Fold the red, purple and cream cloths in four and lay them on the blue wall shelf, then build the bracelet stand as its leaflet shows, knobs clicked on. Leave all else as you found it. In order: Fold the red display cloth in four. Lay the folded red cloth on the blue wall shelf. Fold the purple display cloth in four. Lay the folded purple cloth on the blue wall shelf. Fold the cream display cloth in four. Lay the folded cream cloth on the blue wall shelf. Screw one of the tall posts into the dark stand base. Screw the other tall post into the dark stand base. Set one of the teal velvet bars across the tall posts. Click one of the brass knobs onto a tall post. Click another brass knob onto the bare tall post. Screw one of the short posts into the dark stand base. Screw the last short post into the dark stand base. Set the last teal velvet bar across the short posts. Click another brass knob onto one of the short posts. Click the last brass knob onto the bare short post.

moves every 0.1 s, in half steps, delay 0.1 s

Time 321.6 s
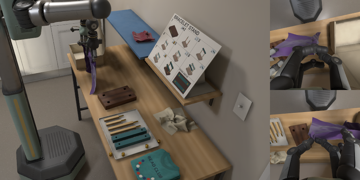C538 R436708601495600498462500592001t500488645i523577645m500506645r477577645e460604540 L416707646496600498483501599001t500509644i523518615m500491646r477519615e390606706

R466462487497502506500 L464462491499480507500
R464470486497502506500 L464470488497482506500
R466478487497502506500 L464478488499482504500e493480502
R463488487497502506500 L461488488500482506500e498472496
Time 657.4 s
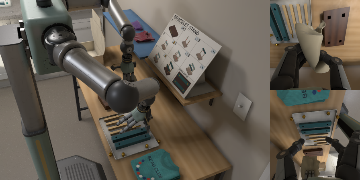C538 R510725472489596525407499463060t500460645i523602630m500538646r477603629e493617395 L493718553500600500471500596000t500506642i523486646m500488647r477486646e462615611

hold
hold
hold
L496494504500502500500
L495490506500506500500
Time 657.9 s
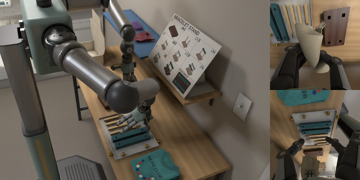C538 R510725472489596525407499463060t500460645i523602630m500538646r477603629e493617395 L493718553500600500471500596000t500506642i523486646m500488647r477486646e462615611

L493482510501512499500
L492474514501516499500
L489464520501522499500
L488458524501528499500
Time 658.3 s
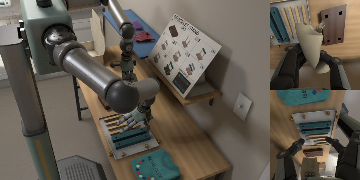C538 R510725472489596525407499463060t500460645i523602630m500538646r477603629e493617395 L492714554501600501479499598000t500506642i523486646m500488647r477486646e461612613

L488456527501530499500
L488456527501532499500
L488458527503530500500e483450515
L490458529503530500500e482436510
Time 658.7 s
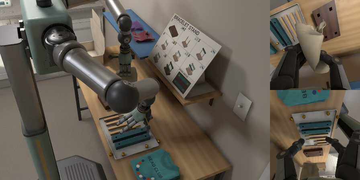C538 R510725472489596525407499463060t500460645i523602630m500538646r477603629e493617395 L490706560502600501501499600000t500506642i523486646m500488647r477486646e457605618

L488460530501530499500e476448516
L488460530501530499500e474464522
L488460533503530500500e474470522
L491462533503530500500e474468519
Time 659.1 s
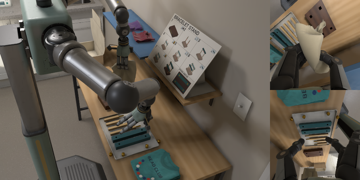C538 R510725472489596526407499463060t500460645i523602630m500538646r477603629e493617395 L488697566504600502524497597000t500506642i523486646m500488647r477486646e451594621

L491462533501530499500
L488462533501530499500
L488462536503530500500
L491460538503530500500
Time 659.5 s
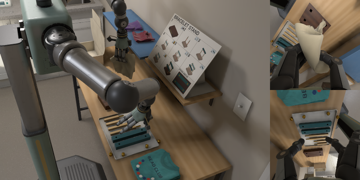C538 R510725472489596525407499463060t500460645i523602630m500538646r477603629e493617395 L487689573505600502545496589000t500506642i523486646m500488647r477486646e445588626

L494458541503530500500
L494458544504530498500
L497462544504530498500
L498468542503530500500
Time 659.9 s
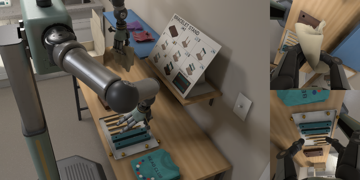C538 R510725472489596525407499463060t500460645i523602630m500538646r477603629e493617395 L486680582506600503564494576000t500506642i523486646m500488647r477486646e436582631

L503474541503530500500
L504482539503530500500
L510490536503530500500e485490505
L515496533503530500500
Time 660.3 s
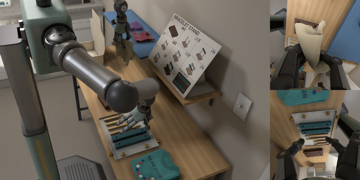C538 R510725472489596525407499463060t500460645i523602630m500538646r477603629e493617395 L486675590507600503580492560000t500506642i523486646m500488647r477486646e430580635

L516502526503526500500
L513504521503520500500
L509504514503514500500
L506502508
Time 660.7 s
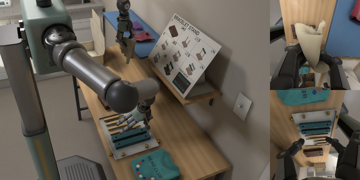C538 R510725472489596525407499463060t500460645i523602630m500538646r477603629e493617395 L490675596508600504590492543000t500506641i523486646m500488647r477486646e429579635

L502500504500502500500
hold
hold
hold
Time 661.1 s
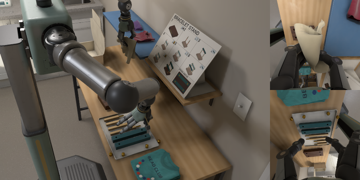C538 R510725472489596525407499463060t500460645i523602630m500538646r477603629e493617395 L492675597508600504591492540000t500506641i523486646m500488647r477486646e429580635

hold
hold
hold
hold
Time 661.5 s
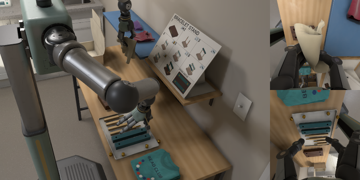C538 R510725472489596525407499463060t500460645i523602630m500538646r477603629e493617395 L492675597508600504591492540000t500506641i523486646m500488647r477486646e429580635

hold
hold
hold
hold
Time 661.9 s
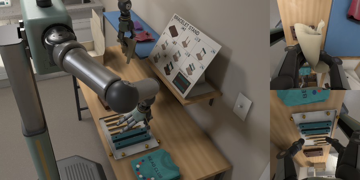C538 R510725472489596525407499463060t500460645i523602630m500538646r477603629e493617395 L492675597508600504591492540000t500506641i523486646m500488647r477486646e429580635

hold
hold
L499502501
L500506503
L503512503
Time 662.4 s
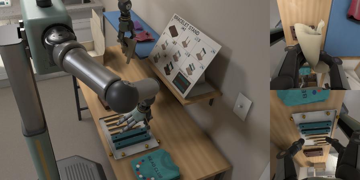C538 R510725472489596525407499463060t500460645i523602630m500538646r477603629e493617395 L492676597508600504591491540000t500506641i523486646m500488647r477486646e429580635

L506516505
L512522508
L514524511499500501500
L517524511
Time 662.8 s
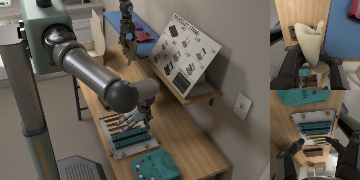C538 R510725472489596525407499463060t500460645i523602630m500538646r477603629e493617395 L494680599507600504591492540000t500506641i523486646m500488647r477486646e431582635

L519520512
L522514512500500500500
L524510512499500501500
L527506512
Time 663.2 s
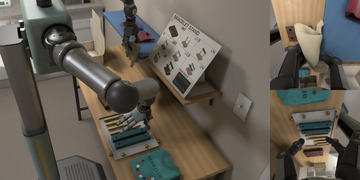C538 R510725472489596525407499463060t500460645i523602630m500538646r477603629e493617395 L499684601506600503591493540000t500506641i523486646m500488647r477486646e435585633

L529506513
L529506513500500500500
L529504513
L527500515500500500500
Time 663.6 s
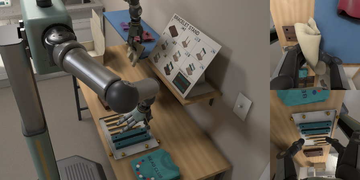C538 R510725472489596525407499463060t500460645i523602630m500538646r477603629e493617395 L506686604505600502592494540000t500506642i523486646m500488647r477486646e439587631

L527500515
L527500515e523498478
L527500515e523500478
L530498515500500500500t500492496
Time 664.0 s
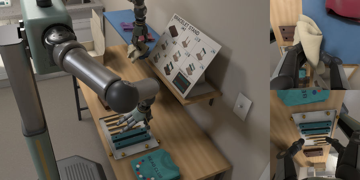C538 R510725472489596525407499463060t500460645i523602630m500538646r477603629e493617395 L513686607505600502592495540000t500506642i523486646m500488647r477486646e443587628

L527500515
L529500513
L529500513
L529498513
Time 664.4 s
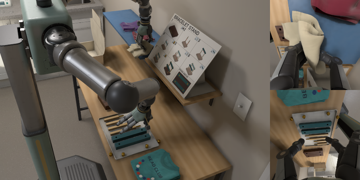C538 R510725472489596525407499463060t500460645i523602630m500538646r477603629e493617395 L520686610504600502592495540000t500506642i523486646m500488647r477486646e447588624

L527498515
L527500515
L527502515
L527500515
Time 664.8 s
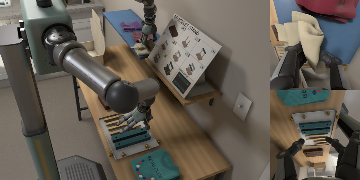C538 R510725472489596525407499463060t500460645i523602630m500538646r477603629e493617395 L527686613504600502592495540000t500506642i523486646m500488647r477486646e452590619

L529500513
L526502513
L526502513
L522502512501500496500
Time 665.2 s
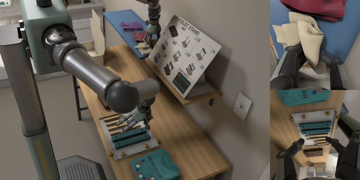C538 R510725472489596525407499463060t500460645i523602630m500538646r477603629e493617395 L534687616504600502592495540001t500506642i523486646m500488647r477486646e457593613

L516502509
L509502508
L504502504
hold
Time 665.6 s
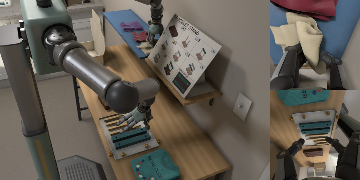C538 R510725472489596525407499463060t500460645i523602630m500538646r477603629e493617395 L538687618506600503591493540001t500506642i523486646m500488647r477486646e460595610

hold
hold
Lt500513503i500498500m500495499r500498500
L497498503t500520504i500495500m500491499r500494501
L499498504t500525503i500492500m500485499r500491500
